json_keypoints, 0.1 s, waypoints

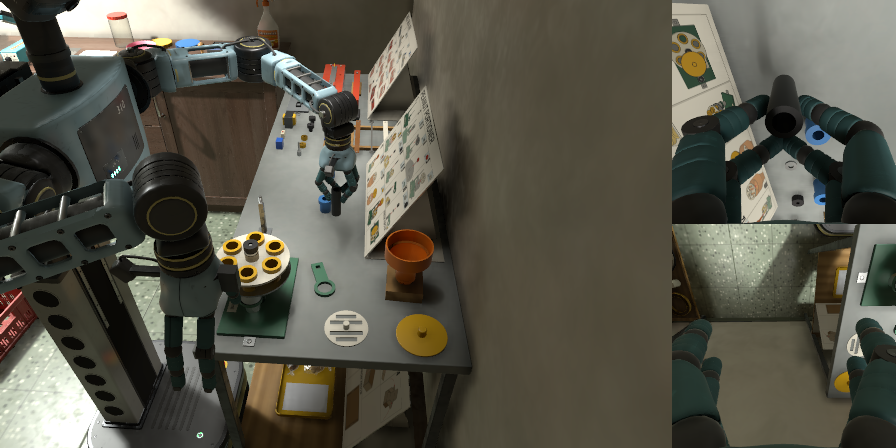R 404 -400 1147, 0 0 -100, 0 100 0, 112, tips 19 -66 131, 19 66 131, -19 66 131, -19 -66 131. L 538 160 975, 1 0 -100, -98 19 -1, 17, tips 19 16 131, 19 -17 131, -19 -7 128, -19 6 128. Base. Camera 588 -749 1631, -5 77 -64, 100 6 0
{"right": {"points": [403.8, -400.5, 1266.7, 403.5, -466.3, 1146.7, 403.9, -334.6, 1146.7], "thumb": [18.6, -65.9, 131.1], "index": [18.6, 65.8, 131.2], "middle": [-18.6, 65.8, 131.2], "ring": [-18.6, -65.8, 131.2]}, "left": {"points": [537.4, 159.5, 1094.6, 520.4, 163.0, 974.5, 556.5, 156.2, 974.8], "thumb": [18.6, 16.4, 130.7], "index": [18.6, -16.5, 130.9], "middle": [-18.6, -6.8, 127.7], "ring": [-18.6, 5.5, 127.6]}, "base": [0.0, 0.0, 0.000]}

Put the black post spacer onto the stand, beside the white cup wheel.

{"right": {"points": [404.0, -400.0, 1267.3, 404.1, -466.2, 1147.5, 403.7, -334.5, 1147.1], "thumb": [18.6, -65.8, 131.2], "index": [18.6, 65.7, 131.2], "middle": [-18.6, 65.7, 131.2], "ring": [-18.6, -65.7, 131.2]}, "left": {"points": [511.5, 136.2, 1127.7, 500.4, 138.5, 1007.7, 522.1, 133.0, 1007.7], "thumb": [18.6, 5.7, 127.0], "index": [18.6, 1.2, 123.9], "middle": [-18.6, -1.0, 125.2], "ring": [-18.6, -0.1, 125.1]}, "base": [0.0, -0.6, 0.000]}
